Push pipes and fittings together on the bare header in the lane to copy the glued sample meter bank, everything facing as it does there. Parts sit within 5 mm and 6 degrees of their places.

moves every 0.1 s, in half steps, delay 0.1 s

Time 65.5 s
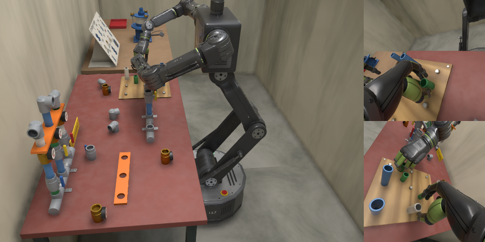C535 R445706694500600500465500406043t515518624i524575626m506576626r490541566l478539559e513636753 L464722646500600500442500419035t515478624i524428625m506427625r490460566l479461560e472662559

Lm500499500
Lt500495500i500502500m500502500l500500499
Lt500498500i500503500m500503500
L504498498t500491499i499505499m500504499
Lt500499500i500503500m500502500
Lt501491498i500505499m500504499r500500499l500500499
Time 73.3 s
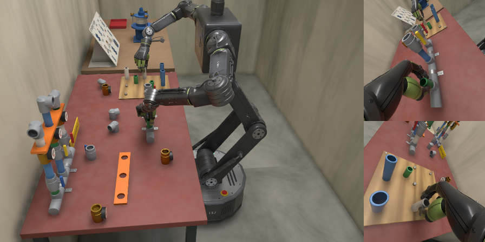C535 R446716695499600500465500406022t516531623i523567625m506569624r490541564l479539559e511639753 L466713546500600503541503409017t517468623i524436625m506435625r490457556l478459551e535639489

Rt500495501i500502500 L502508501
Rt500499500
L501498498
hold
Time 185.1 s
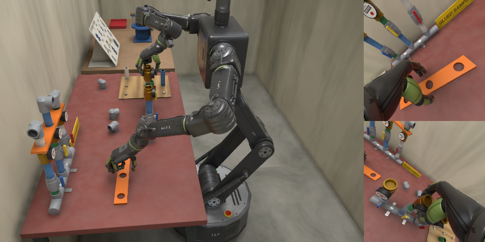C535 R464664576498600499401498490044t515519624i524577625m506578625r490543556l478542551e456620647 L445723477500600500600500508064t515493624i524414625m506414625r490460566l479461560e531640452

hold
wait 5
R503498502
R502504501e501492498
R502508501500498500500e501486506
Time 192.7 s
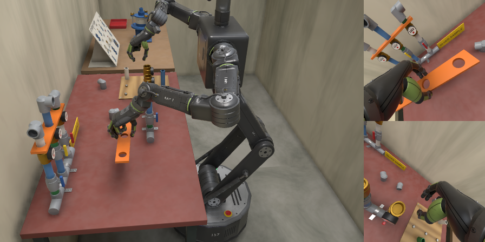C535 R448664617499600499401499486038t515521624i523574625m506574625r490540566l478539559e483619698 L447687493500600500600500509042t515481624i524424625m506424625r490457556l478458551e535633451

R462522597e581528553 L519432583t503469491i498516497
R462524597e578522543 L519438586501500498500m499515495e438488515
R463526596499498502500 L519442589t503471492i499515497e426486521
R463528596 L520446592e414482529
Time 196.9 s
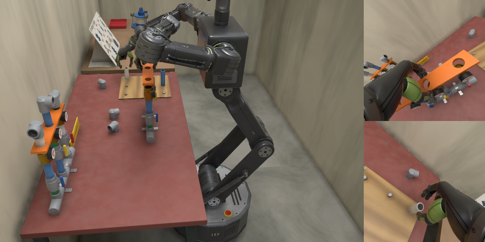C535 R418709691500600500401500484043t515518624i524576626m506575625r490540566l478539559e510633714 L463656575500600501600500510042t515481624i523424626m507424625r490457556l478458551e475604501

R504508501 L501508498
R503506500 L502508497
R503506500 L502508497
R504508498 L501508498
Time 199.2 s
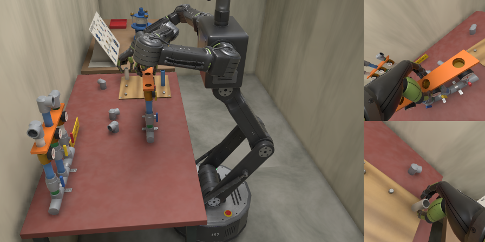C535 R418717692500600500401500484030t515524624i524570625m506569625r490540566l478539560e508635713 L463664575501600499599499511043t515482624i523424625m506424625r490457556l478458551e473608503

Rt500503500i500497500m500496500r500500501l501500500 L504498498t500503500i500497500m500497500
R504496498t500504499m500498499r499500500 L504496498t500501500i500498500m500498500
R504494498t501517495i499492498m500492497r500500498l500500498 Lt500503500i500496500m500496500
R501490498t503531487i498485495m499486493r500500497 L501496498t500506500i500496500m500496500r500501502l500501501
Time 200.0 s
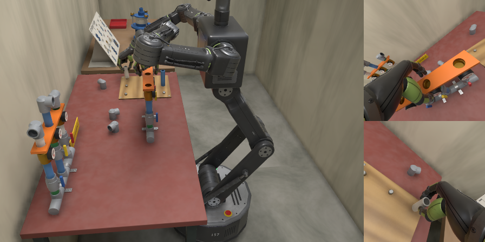C535 R419713692500600500401500485017t516533623i524565625m505565624r490540563l479539556e509634714 L463663575501600499599499511058t515490624i524417625m507417625r490460559l479461553e473608503

R509400479500484500500t503530486i497484494m500484493r500500497l500500498 L500468464500514500500r500499504l500500503
R513398467502484501500t502527489i498486495m500486494l500500498 L497468432502526501500
R517402452500482500500t501524491i498487496m500488495r500501497l500500498 L495480405502534501500l500500503
R520408442500482500500t501522492i498488496m500489495l500501498 L494494394502538501500r500500502
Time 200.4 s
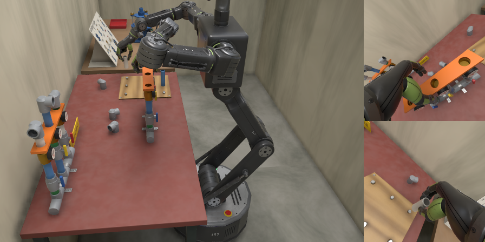C535 R420694688500600500403500474017t516532623i524564625m506564625r490540559l479540553e514631715 L462657568501600499600499501064t515493625i524414625m507414625r490459564l478461557e479607491

R523416432500482500500t501520493i498489497m500490496 L494504394500538500500r500501501
R525424428500482500500t501519493i499490497r500501499l500501499 L493508395500538500500l501500501e622544390
R526432424499482502500i499491497m500491496l500501499 L493514398500540500500
R528440418497482500500t500519493r499501499 L493518398502540501500
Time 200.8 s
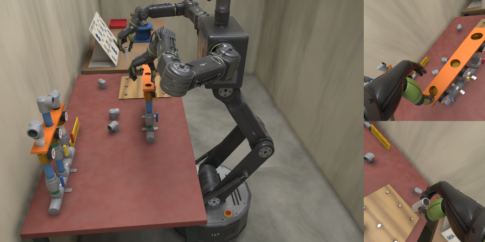C535 R424675674499600500408499461018t516531624i524564625m506564625r490541557l479541552e515629715 L461657545501600500596499473064t515493624i524414625m507414625r490460566l478461559e502617464

R531444412498482499500t500520493i498490497m500490496r499501499 L492522397502538501500
R530448409500482500500t501522491i498488496m499488495r499502499 L492528397500538500500
R531454408500482500500t501524491e466482489 L492536400499540502500
R531458408498482499500e463478486 L493544405500540503500
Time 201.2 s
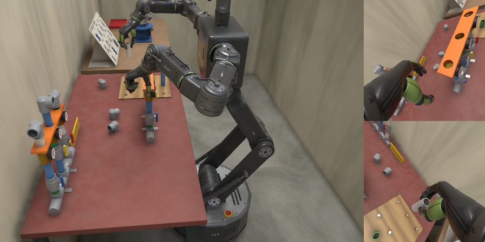C535 R431663656499600499414499449018t516532623i524565625m506565625r490542556l478542551e510627714 L459663523501600500584499446064t515493624i524414625m507414625r490460566l479461560e527626452

R533462406498482499500i498487496m500487495 L495556412500538503500
R535466406500482500500t502525490 L496564424500538500500
R534466405499482502500 L497564445499534502500
R534470405497482500500t502524491 L499562469499528502500
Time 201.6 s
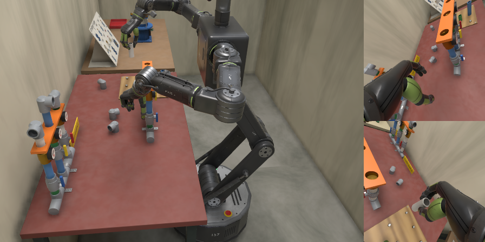C535 R437655635499600499422499438018t515532623i524564625m506564625r489543556l478542551e501623710 L458675504501600501565500424064t515493624i524414625m507414625r490460566l479461560e538629450

R534474405498482499500 L501546486499520502500
R534476405500482500500e439466455 L502528494500512500500
R535478403499482502500t501522491i498489496m500489495 L503512500
R535480403497484500500t501522492
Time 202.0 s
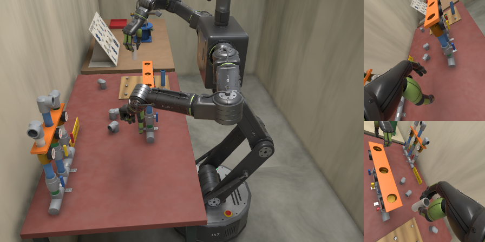C535 R444650613499600499431498428018t515532624i524564625m506564625r489543556l478542551e488617702 L457685499500600501553500415064t515493624i524414625m507414625r490460566l479461560e537631450

R535482403497482500500t501521492
R535484403499482502500t501522492
R534486402500482500500
R534488402498482499500t502523491e450472418
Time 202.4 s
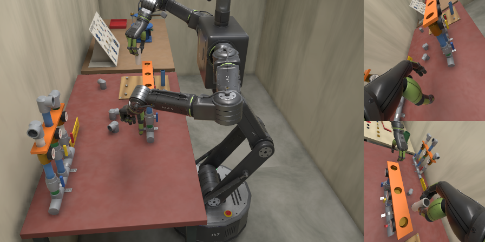C535 R452646592499600498441497419018t515531624i524564625m506564625r489543556l478542551e474611687 L457686499500600501553500415064t515493624i524414625m507414625r490460566l479461560e537631450

R535490403497482500500e458472417
R535492403497484500500
R535496403497482500500
R534498407499482502500
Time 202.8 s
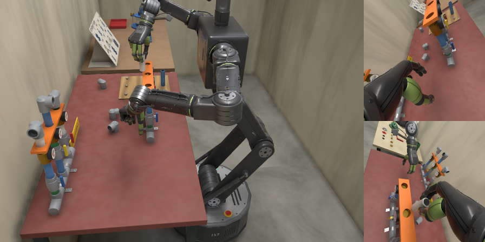C535 R459644569500600497452497412018t515532623i524564625m506564625r489543556l478542551e465606668 L457686499500600501553500415064t515493624i524414625m507414625r490460566l479461560e537631450

R529502421499486502500
R525504436497488500500
R516508460497492500500e493498457
R509506479497496500500
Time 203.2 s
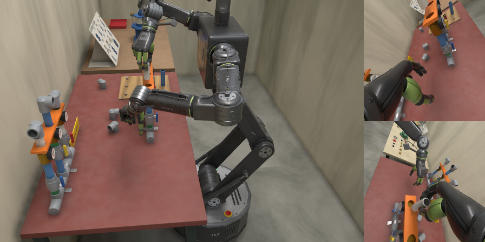C535 R465645551500600497462497407018t515532623i524564625m506564625r489543556l478542551e460605651 L457686499500600501553500415064t515493624i524414625m507414625r490460566l479461560e537631450

R505504494
hold
R503498502
hold
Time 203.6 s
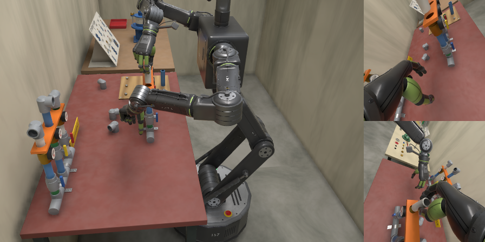C535 R466646548500600496464496407018t515532623i524564625m506564625r489543556l478542551e459604648 L457686499500600501553500415064t515493624i524414625m507414625r490460566l479461560e537631450

hold
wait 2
R502498507 L501496506
R501498508
hold
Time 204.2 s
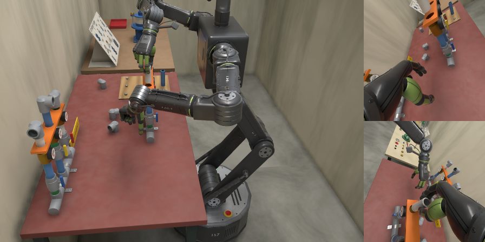C535 R466646548500600496464496407018t515532623i524564625m506564625r489543556l478542551e459604648 L457686499500600501553500415064t515493624i524414625m507414625r490460566l479461560e537631450

hold
hold
Ri497488496m500488495
hold
hold
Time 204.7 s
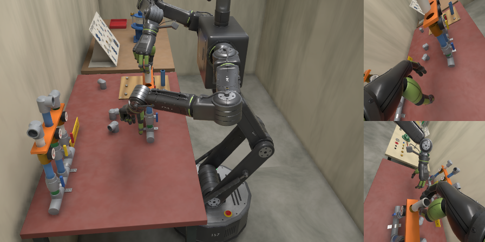C535 R466646548500600496464496407018t515532623i523564625m506564625r489543556l478542551e459605649 L457686499500600501553500415064t515493624i524414625m507414625r490460566l479461560e537631450

R503502502
R502506504t501524491i499487496
R502508504
R502508504
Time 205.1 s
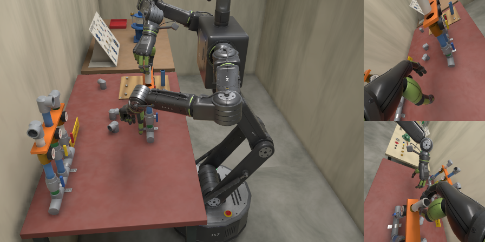C535 R466647549500600496464496407018t515532623i524564625m506564625r489543556l478542551e459605649 L457686500500600501553500415064t515493624i524414625m507414625r490460566l479461560e537631450

R503508502
R502508501501498498500
R502510501t501523491
R500510503500500500500
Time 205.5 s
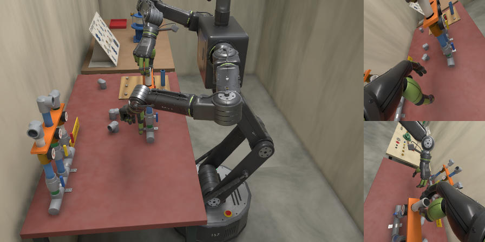C535 R466649548501600496465497406018t515532623i524564625m506564625r489543556l478542551e459606649 L457686500500600501553500415064t515493624i524414625m507414625r490460566l479461560e537631450

R502508504
R503508505
R502508504
R500508503
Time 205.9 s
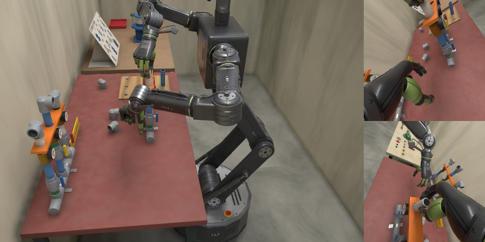C535 R466652549500600496465497407018t515532623i524564625m506564625r489543556l478542551e459608649 L457686500500600501553500415064t515493624i524414625m507414625r490460566l479461560e537631450

R503508502
R503508502
R503508502
R503508502
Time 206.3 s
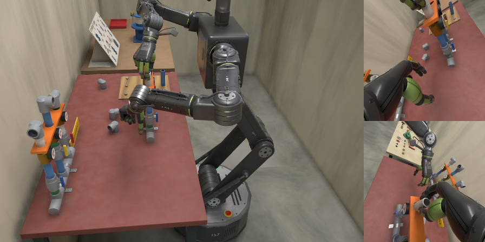C535 R466654549500600496465496407018t515532623i524564625m506564625r489543556l478542551e458609649 L457686499500600501553500415064t515493624i524414625m507414625r490460566l479461560e537631450

R503508502
R502508504
R500508503
R500508503
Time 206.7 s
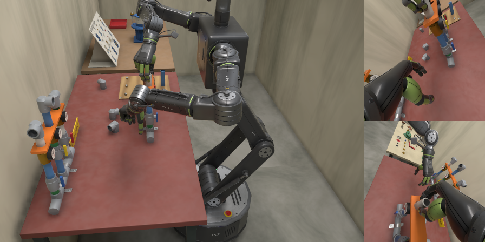C535 R466656549500600496465496407018t515532623i524564625m506564625r489543556l478542551e458610649 L457686500500600501553500415064t515493624i524414625m507414625r490460566l479461560e537631450

R503508502
R502498501500500500500
R500498503
hold
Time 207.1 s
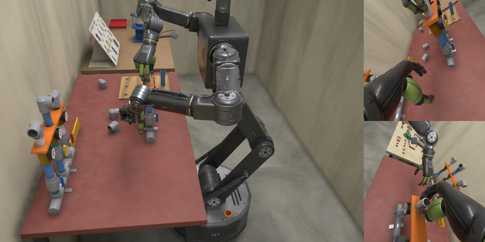C535 R466656549500600496465496407018t515532623i524564625m506564625r489543556l478542551e458611649 L457686500500600501553500415064t515493624i524414625m507414625r490460566l479461560e537631450

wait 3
R503500502t502521492i498489496m500490496
Rt501509497i499495498m500495498
Rt500499500i500501500m500501500
hold
R502498504t500498500i500503500m500503500
R502496504i500501500m500501500
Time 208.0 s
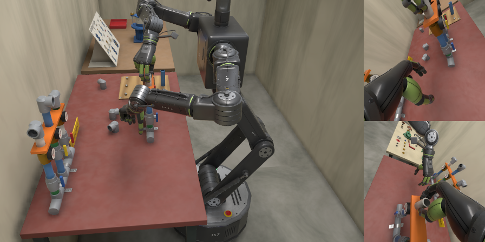C535 R466657549500600496465496407021t515529624i524565625m506566625r489543556l478542551e458611649 L457686500500600501553500415064t515493624i524414625m507414625r490460566l479461560e537631450

Rt500495500i500504500m500504500
R502492501t500492500i500507500m500507500r500499502l500499501
R502484501t500491501i500508501m500508501r500498506l501498506
R503470502t500493501r500498504l500499504
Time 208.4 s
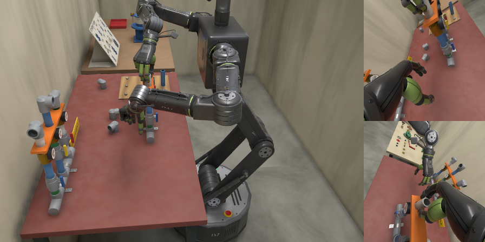C535 R466656549500600496465496407030t515525624i524570625m506570625r490543556l478541551e458610649 L457686500500600501553500415064t515493624i524414625m507414625r490460566l479461560e537631450

R503442505m500503500r500499507l500499503
R503420512500498500500t500498500r500499505l501499503
R506436548500496500500i499501500
R509468586500496500500l501499503
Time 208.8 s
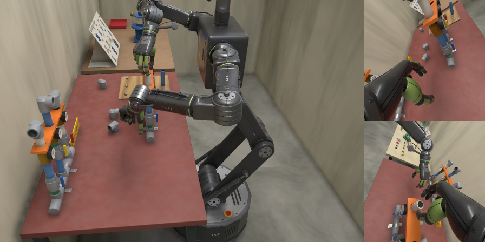C535 R466645550500600496465496406042t515518625i524575626m506576625r490541564l478539556e459605650 L457686499500600501553500415064t515493624i524414625m507414625r490460566l479461560e537631450

R512490605500496500500r500500501e526510597
R511502610503494500500e532516601
R512508608503494500500l500501501
R512512605501494498500
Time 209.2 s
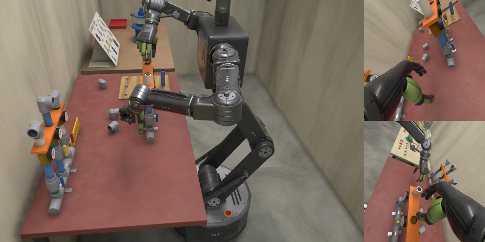C535 R468641570500600496468496405043t515518624i523576626m506576625r490540566l479538559e465607670 L457686500500600501553500415064t515493624i524414625m507414625r490460566l479461560e537631450

R512514605501494498500
R513516607503494500500
R513520607503494500500
R512522605501494498500e589538585
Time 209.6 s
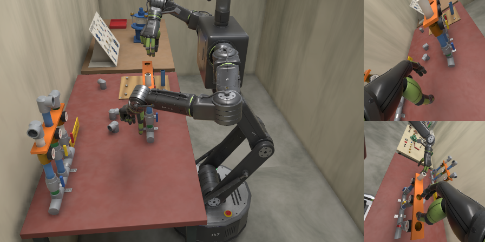C535 R470644593500600497472497404043t515518624i523576626m506576625r490540566l478539559e477615691 L457686499500600501553500415064t515493624i524414625m507414625r490460566l479461560e537631450

R510524604501494498500e601530579
R510526604
R511528603503496500500
R511532600503494500500
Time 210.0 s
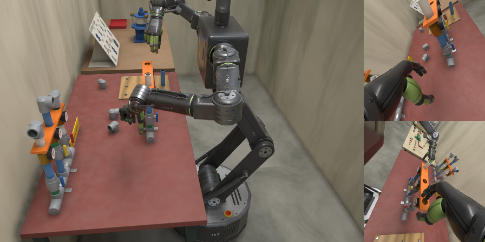C535 R472650616500600497476497403043t515518624i523576626m506576625r490540566l478539559e499623709 L457686500500600501553500415064t515493624i524414625m507414625r490460566l479461560e537631450

R509536599500494500500
R509538599500494500500
R509542596503494500500
R510548591503494500500
